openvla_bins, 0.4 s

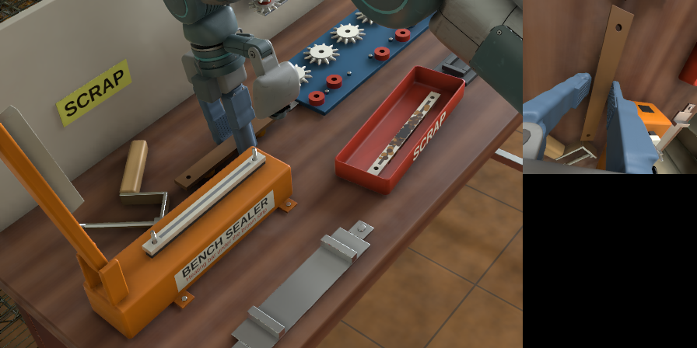R -26 -46 1086, 23 79 58, 71 28 -65, 31. Base. Camera 740, -8 -72 -69

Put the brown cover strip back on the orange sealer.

128 128 128 128 128 128 55 128 128 128
